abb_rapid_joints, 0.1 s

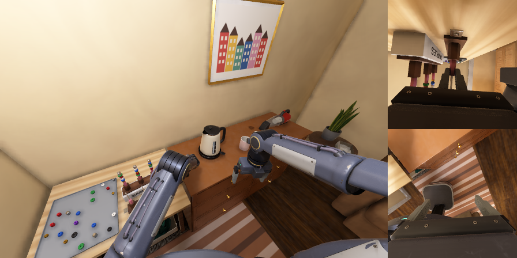R joints 7 4 11 112 -23 67 14, 364 -254 1063, 0 0 -100, 0 -100 0, 110. L joints -34 81 -25 67 -31 97 -30, 459 161 882, -37 83 -42, -91 -41 0, 13. Torso joints 533. Base. Camera 60 -6 1568, 80 -4 -60, -5 -100 0
T_ROB_R: MoveAbsJ [7.2,3.5,11.4,112.2,-22.9,67.3,13.8], vmax, fine, tool0;
T_ROB_R: g_MoveTo 110.0;
T_ROB_L: MoveAbsJ [-33.5,80.7,-25.2,67.1,-31.3,96.8,-30.2], vmax, fine, tool0;
T_ROB_L: g_MoveTo 13.4;
Set_torso [533.0];
Set_base [0.0,0.0,0.0];

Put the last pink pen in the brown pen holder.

T_ROB_L: MoveAbsJ [-33.3,81.4,-25.2,66.8,-31.3,96.6,-30.0], vmax, fine, tool0;
T_ROB_L: g_MoveTo 0.4;
Set_base [0.1,-0.1,0.0];
